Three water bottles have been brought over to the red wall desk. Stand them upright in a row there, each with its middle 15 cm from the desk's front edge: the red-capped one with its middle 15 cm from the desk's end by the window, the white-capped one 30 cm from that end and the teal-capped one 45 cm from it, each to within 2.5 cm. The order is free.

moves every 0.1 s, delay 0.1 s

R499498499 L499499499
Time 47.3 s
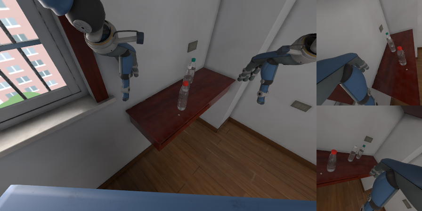C543 R615589379500600500505500600153t526483696i537667699m507668700r478668694e673502254 L469579373500600500495500400154t527517696i537333698m507332700r478331694e408442277

Ri499500500m500497500
Ri496500500m500469498r500484502
Ri493500499m501431477r500434490
Ri492500499m503416440r502407454
Ri494501499m503441434r504423417
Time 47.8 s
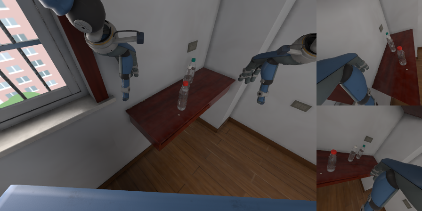C543 R615589379500600500505500600139t526483696i533666698m507629694r478640695e673502254 L469579373500600500495500400154t527517696i537333698m507332700r478331694e408442277

Rm503476455r504467428
Ri499500500m501494483
Rm500498490
Rt500501500i500499500m500500493r500500498 Lt500499500i500501500m500501500r500501500
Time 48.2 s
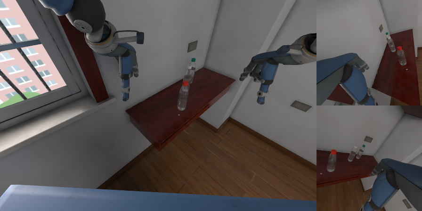C543 R615589379500600500505500600110t527482696i527668697m511570627r482565609e673502254 L469579373500600500495500400154t527517696i537333698m507332700r478331694e408442277

Rt500509502i499491503 L506500503500502500500t500491502i500509501m500509500r500509500
Rt500514502i500486502 L518502509501506500500t500488501i500513501m500512500r500512500
Rt500513501i500482501 L534504518501510499500t500484501i500513500m500512500r500512500
Rt500508500i500488500 L548506525502513499500t500488500i500512500m500512500r500512500e523515540
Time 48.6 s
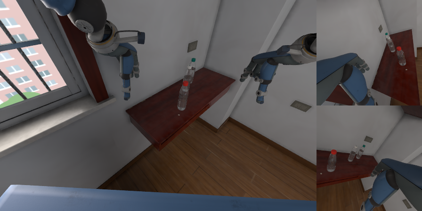C543 R615589379500600500505500600098t526490698i526658700m511570620r482565607e673502254 L471579374500600500493500400142t527509698i537343700m507341700r478340694e409443278

Ri500489500 L558508530502514499500t500488500i500512500m500512500r500512500e525520546
Ri500487500 L561508532503515499500t500488500i500513500m500512500r500512500
Rt500504498i500488500 L562508533503517498500t500488500i500512500m500512500r500512500
Rt500510500i500488500 L562507533503518497500t500489500i500512500m500512500r500512500
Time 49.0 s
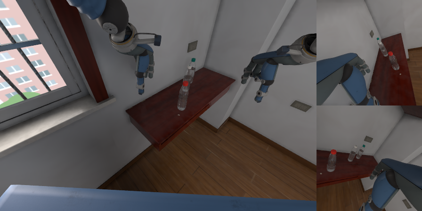C543 R615590379500600500505500600080t527499698i527640700m511570620r482565607e672502254 L488582383499600500478500402109t527492698i537359700m507356699r478356694e415448291

Rt500512500i500488500 L562507533504518497500t500490500i500512500m500512500r500512500e519534549
Rt500512500i500488500 L562507534504518497500t500491500i500512500m500512500r500512500
Rt500511500i500488500 L562507534504518497500t500491500i500512500m500512500r500512500
Rt500511500i500489500 L562507534504517497500t500491500i500512500m500512500r500512500
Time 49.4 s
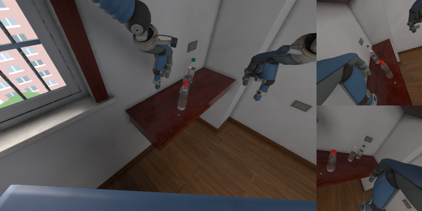C543 R615589378500600500505500600060t527511698i527624700m511570620r482565607e672501254 L508586394500600502459502409080t527479698i537375700m507372700r478371694e421458306

Rt500511500i500495500 L561508534504517497500t500491500i500505500m500511500r500511500e517552550
Rt500511500i500496500 L562508534504516496500t500491500i500504500m500505500r500505500e519556549
Rt500511500 L557507532504514496500t500501500i500501500m499500500r500503500e518557545
Rt500512500 L549505528504512496500t500495499i500507499m500502499e518553537
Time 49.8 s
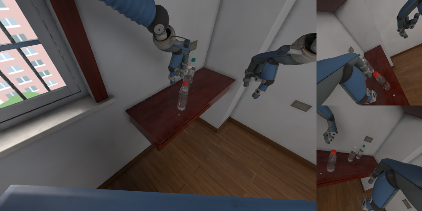C543 R614589378500600500505500600041t527525698i527615700m511570620r482565607e672501253 L529589405501600503442503419057t527468698i537385700m507385700r478385694e425473321

Rt500504499i500494499m500500499r500500499 L533503520503509497500t500497500i500501500m500502500e514541526
Rt500510498i501487498m500500495r500500496 L518501511t500493499i500502500m500502500
Rt500502500i500501500m500501500r499500500 L506499504503502497500t501486498i500506499m500504499
Ri499505501m500500502r500500501 Lt500498500i500501500m500501500
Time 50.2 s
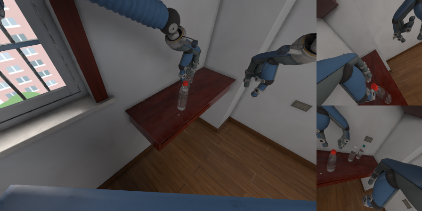C543 R614589378500600500505500600027t526536697i528608699m511570618r482565605e672501253 L542591413503600504432505426050t527464698i537389699m507387699r478386694e429487331

Rr500500502 L498498498502500498500t499504501i500497501
hold
L499498499i500497500
Lt500501500
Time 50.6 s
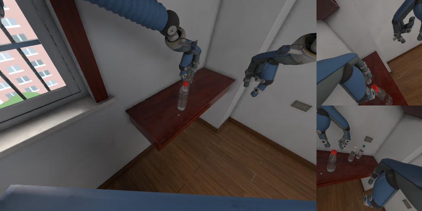C543 R614589378500600500505500600028t527537698i527612700m511570620r482565606e672502253 L543591413505600506432508427049t526462698i537388700m507388699r478386694e430486330

hold
R498497498 L498497498
R497496497 L498496497
hold
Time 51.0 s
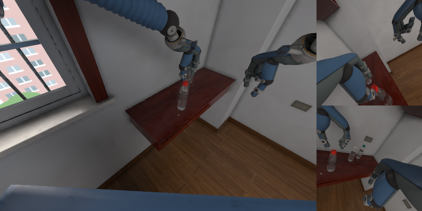C543 R614589378500600500505500600028t527537698i527612700m511570620r482565606e672501253 L543591413505600506432508427050t526463698i537387700m507388699r478386694e429486330

hold
hold
hold
L499513499t500497500i500503500m500503500r500503500
L499527499t500495500i500504500m500505500r500505500
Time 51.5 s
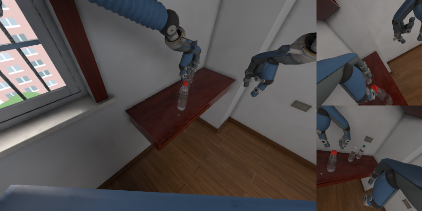C543 R614589378500600500505500600028t527537698i527612700m511570620r482565606e672501253 L543591413505600506432508427050t526463698i537387700m507388699r478386694e429486330

L499536499i500504500r500505500
L499534499i500501500m500501500e512520511
L499524499t501492498i500504499m500502499e509518509
L498516498t500498500i500501500m500501500
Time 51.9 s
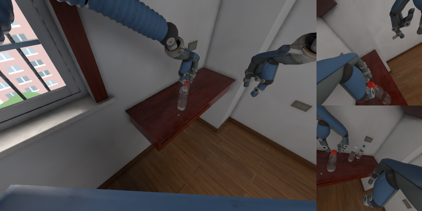C543 R614589378500600500505500600028t527537698i527612700m511570620r482565606e672501253 L543601413505600506432508427041t527458698i537391699m507392699r478392694e432488331

L498508498t500494499i500503500m500502500
Lt499503501i500499501m500499501
hold
Lt500500501i500503500m500504500r500504500
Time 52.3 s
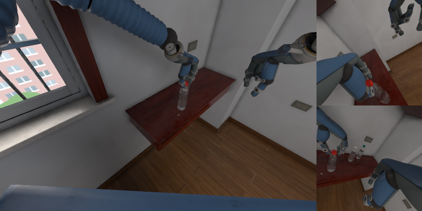C543 R614589378500600500505500600028t527537698i527612700m511570620r482565606e672501253 L543604413505600506432508427036t527455697i537393700m507393699r478392694e433490332

Lt500496500i500506500m500505500r500505500
Lm500505500r500505500
Lt500496500i500505500m500505500r500505500
Lt500497500i500506500m500505500r500505500
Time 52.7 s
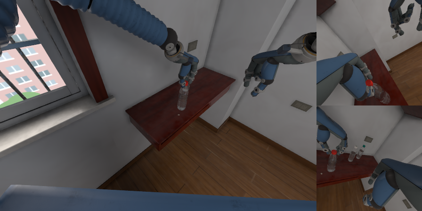C543 R614589378500600500505500600028t527537698i527612700m511570620r482565606e672501253 L543605413505600506432508427028t527452698i537399700m507398700r478397694e434490332

Lt500496500i500506500m500505500r500505500
Lt500501500i500501500m500505500r500505500
Lt500499500i500502500m500501500r500506500
Lt501490498i500507498m500502499r500506500
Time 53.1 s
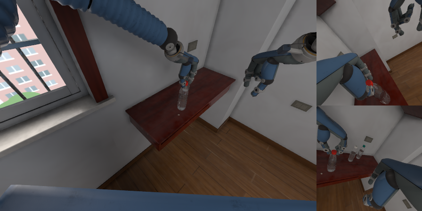C543 R614589378500600500505500600028t527537698i527612700m511570620r482565606e672501253 L543604413505600506432508427024t526452698i537402700m507404700r478404694e434489332

Lt501482495i500510497m500503498
L499498498t501482495i500510497
L499493498t501483495i500511496m500505498r500501500
L499487498i499512497m501506498
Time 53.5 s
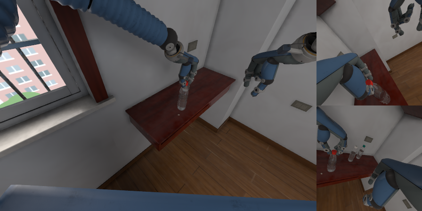C543 R614589378500600500505500600028t527537698i527612700m511570620r482565606e672501253 L543604413505600506432508427020t527449698i537403700m507403700r478409694e434490332

L499478499t501483496
L499472499t502481495i499513496m501507498
L498475498t502478494i499514495m500508497
Lt502477493i499515495
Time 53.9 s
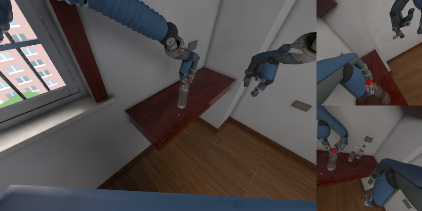C543 R614589378500600500505500600028t527537698i527612700m511570620r482565606e672501253 L543599413505600506432508427020t527449698i537404700m507403700r478409694e432488331

L499493498
hold
hold
hold
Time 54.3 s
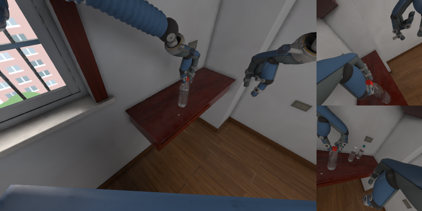C543 R614589378500600500505500600028t527537698i527612700m511570620r482565606e672501253 L543597413505600506432508427019t527449698i537404700m506404700r478409694e431487331

hold
hold
hold
hold
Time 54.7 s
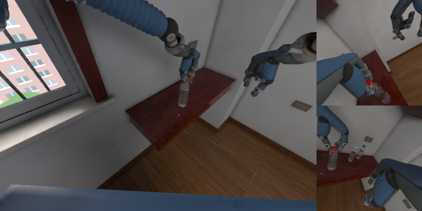C543 R614589378500600500505500600028t527537698i527612700m511570620r482565606e672501253 L543597413505600506432508427019t527449698i537404700m506404700r478409694e431487331

hold
L490497494500499500500
L480497489500498500500
L466497483500496500500e486483490
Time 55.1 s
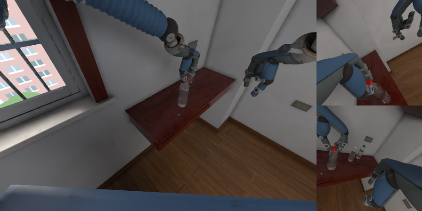C543 R614589378500600500505500600028t527537698i527612700m511570620r482565606e672501253 L542597413505600506433508427019t527449698i537404700m506404700r478409694e431487330

L458497478500495500500e483477485
L450498475500494500500e482473481
L447498472500494501500
L444500471499494501500
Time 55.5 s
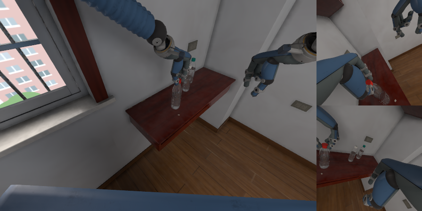C543 R614589378500600500505500600028t527537698i527612700m511570620r482565606e672501253 L528596406506600507437509423019t527449698i537404700m506404700r478409694e426476324

L445501471499495501500e483476478
L450506474499495502500e476489488
L458512479499496502500
L470518484499497501500
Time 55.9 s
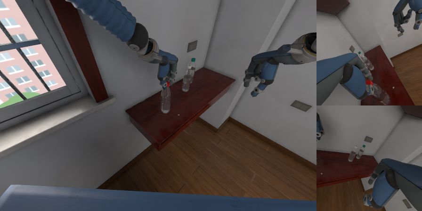C543 R614589378500600500505500600028t527537698i527612700m511570620r482565606e672501253 L511597399506600508441510420019t527449698i537404700m506404700r478409694e421465314

L481522489499498501500
L491519492
L497514495
hold
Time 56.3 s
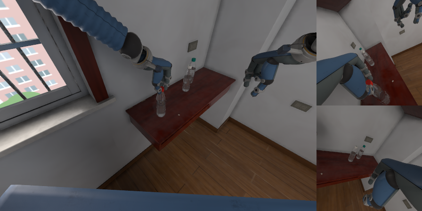C543 R614589378500600500505500600028t527537698i527612700m511570620r482565606e673501253 L506603395505600507443509418019t527449698i537404700m506404700r478409694e409471317

hold
hold
hold
hold
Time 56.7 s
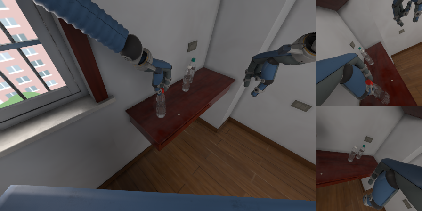C543 R614589378500600500505500600028t527537698i527612700m511570620r482565606e672502253 L506604395505600507443508418019t527449698i537404700m506404700r478409694e409472318

R499498499
R496498505 L499500498t500489497i500507498m501504498
R489498516501500500500 Lt500501500i500501500m500501500
R480498531 Lt500501500i500499500m500498500r500498500
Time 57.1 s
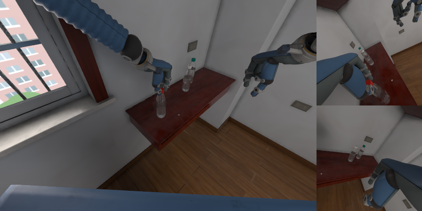C543 R614589379500600500505500600028t527537698i527612700m511570620r482565606e672501254 L506604395505600507443508418020t527449698i537403700m507403700r478409694e409472318

R471499545 L498500499t500502500i500497500m500497500r500497500
R465500554502500499500e461475563 Lt500503500i500496500m500496500r500495500
R462500559e458481565 Lt500507500i500491500m500492500r500488500
R461500559e458488563 Lt500514500i500483499m500484500r500479500
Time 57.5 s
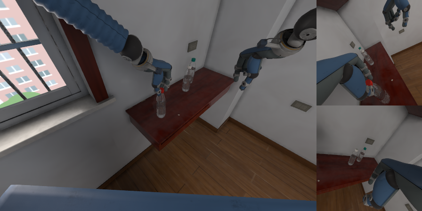C543 R605589393500600499505501600028t527537698i527612700m511570620r482565606e663493268 L506605395504600507443508418028t526453698i537399701m506399700r478405694e409472318

R462499559504500500500e457493560 Lt500520500i500480499m501483499r500474500
R462499559e456498558 L499491497t500515500i500485500m500484500
R462498559505500501500e455503556 L499478498i500493500m500491500e523479485
R462499559505500500500e454507554 L495463495t500502500e528464470
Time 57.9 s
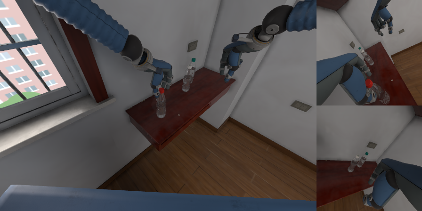C543 R594590412501600500504500600029t527537698i527612700m511570620r482565606e649488287 L506604395505600507443508418068t526472698i537378700m507379700r478377694e409472318

R462498559e453511553 L488451488e526454458
R462499559505501500500e452515552 L476450477
R462499560505501500500e451519550 L463458466
R462499560506501500500e449523549 L454469458
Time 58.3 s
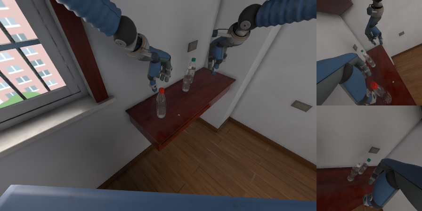C543 R581590432500600501504499600029t527537698i527612700m511570620r482565606e634490303 L502589391505600507443509418071t526473698i537377700m507377700r478376694e413459305

R462499561e448528547 L449477454
R463499561 L448480452
R463499561505500500500 L449481451
R466499556 L453483453
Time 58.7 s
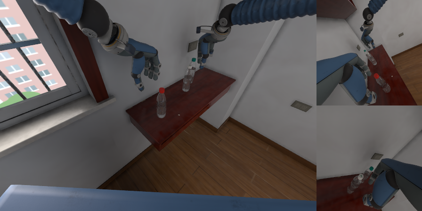C543 R570591452500600503505497600029t527537698i527612700m511570620r482565606e619497318 L486580378506599508443510418071t526473698i537377700m507377700r478376694e401450288

R470499548506500500500 L460486458
R479499535 L470491469
R489499520 L483497481
hold
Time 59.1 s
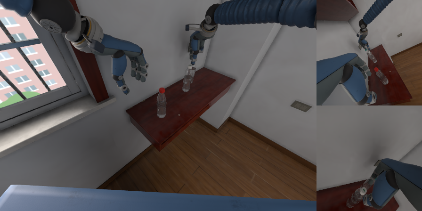C543 R561591468500600505504495600029t527537698i527612700m511570620r482565606e602507329 L474574366506599509443511418071t526473698i537377700m507377700r478376694e388447272

L500502497498500502500
hold
hold
R501497498
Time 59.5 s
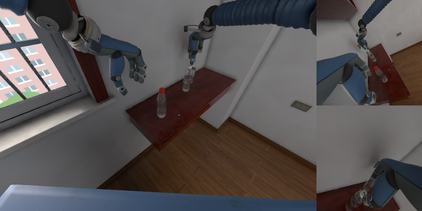C543 R560591469500600508504492600029t527537698i527612700m511570620r482565606e600508329 L473575365505600507443508418071t526473698i537377700m507377700r478376694e383449271

R501499498t500505500i501495500
R501511498t500504499i500496499m500500499e496517507
R502524498t500511498i501489498m500500496r500500497e496522508 Le496507511
R502532497t500501500i500498500m499500500r500499500e497525509
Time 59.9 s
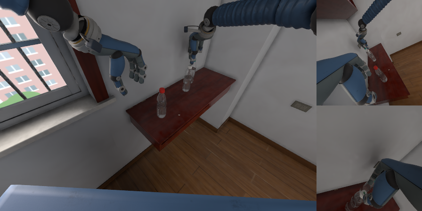C543 R560592469500600508504492600022t527541697i528608699m511570619r482565606e601508330 L473575365505600507443508418071t526473698i537377700m507377700r478376694e383449272

R502531498t500507499i501492499m500500498r500500498
R501521498t500498501i500503501m500500502r500500502
R501513497t500502500i500497499m500501500r500501500
R500506497t500496501i499504501m500500502r500500502
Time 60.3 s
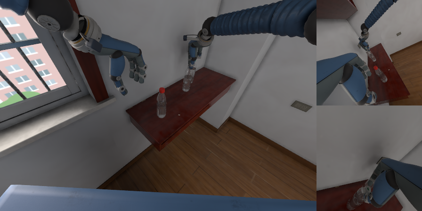C543 R561602469500600508505492600016t527545697i529604699m511570618r482564606e601512330 L473575364505600507443508418071t526473698i537377700m507377700r478376694e382450272

hold
Rt500498501
Rt500504500i500496500
Rt500505500i501495500
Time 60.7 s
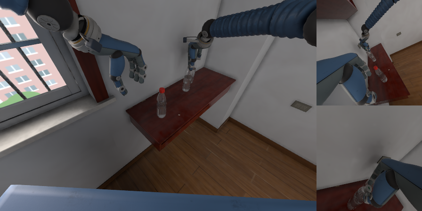C543 R561604469500600508504492600020t527542698i528607700m511570619r482564607e602513331 L473575364505600507443508418071t526473698i537377700m507377700r478376694e382450272

Rt500505500i501494500
Rt500504500i501495500
R500498498t500499500i500495500
Rt500507498i500492498m500500499r500500498
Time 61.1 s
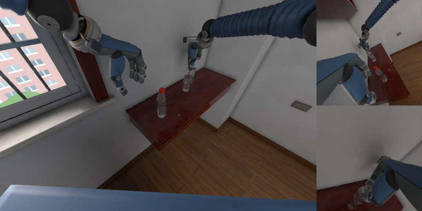C543 R561604469500600508505492600012t527547698i529601700m511570619r482564607e601513331 L473575364505600507443508418071t526473698i537377700m507377700r478376694e382450272

Rt501516496i502484495m500500495r500500495
Rt502524493i504479492m500499495
Rm500500495r500500495
R500493498t502525493i503479493m500500495r500500495
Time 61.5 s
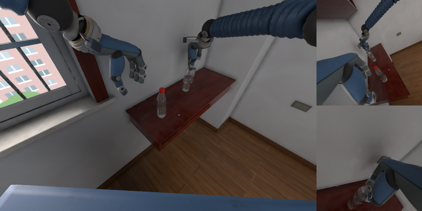C543 R561604469500600508505492600010t526548698i529598699m511569615r482564602e601513331 L473575364505600507443508418071t526473698i537377700m507377700r478376694e382450272

R500486498t503524493m500500495r500501495
R500477498m500500495r500501496
R500471498m500500495r500501496
R500474497m500500495r500501496
